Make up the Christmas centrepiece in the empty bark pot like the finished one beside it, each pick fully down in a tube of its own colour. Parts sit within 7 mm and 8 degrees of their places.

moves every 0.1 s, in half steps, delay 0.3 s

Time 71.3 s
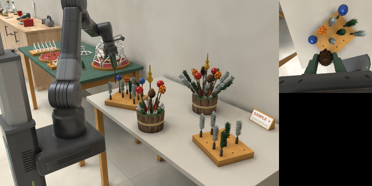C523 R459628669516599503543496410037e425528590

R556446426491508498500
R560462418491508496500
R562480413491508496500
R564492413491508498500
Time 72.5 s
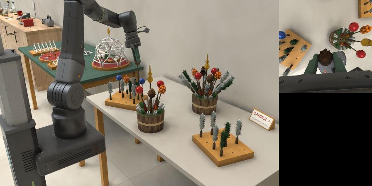C523 R497612619519596481527476407037e434516564

R529544450
R513536471
R504518486
R500504494
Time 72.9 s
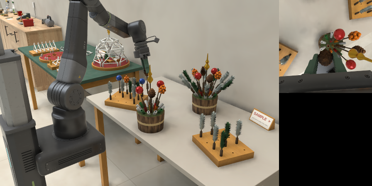C523 R508622603519595476523472407037e440517563

hold
hold
hold
hold
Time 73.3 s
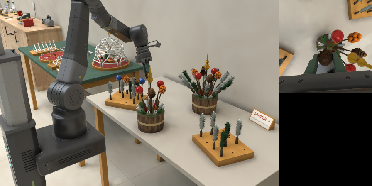C523 R509626600519595475523471407037e442518564

R498498499
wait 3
R500514492498500499500
R501530487496500499500
R501534487
R499532488
R499532488
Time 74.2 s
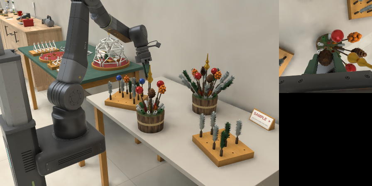C523 R509627600520595475522471407037e443518564

R500534485
R499524490
R498510494
hold
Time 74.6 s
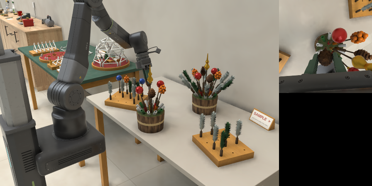C523 R509635598520594474522470407037e446520568

hold
R498506494500500500516
hold
hold
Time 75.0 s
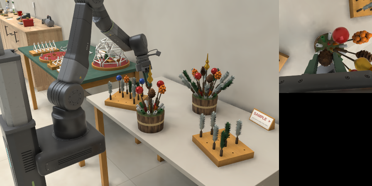C523 R509637597520594474522470407037e446520568

hold
hold
hold
hold
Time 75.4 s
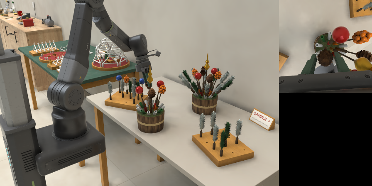C523 R509638597520594474522469408053e446520568

hold
R500472506
R497448520
R486438539502500501500
R478444560504500501497
R471462579508502500500
